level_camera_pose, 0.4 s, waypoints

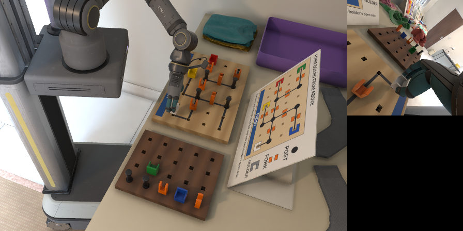R 46 745 687, 0 100 0, -33 0 -94, 25, tips 11 20 104, 17 58 105, 3 58 105. Base. Camera 1573, 4 76 65, 100 -6 0
R512686422500600500467500406025t500500500i500500500m500500500 B500500500

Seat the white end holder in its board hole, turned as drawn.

R511688422500600500469500405011t501513497i500492498m500495499
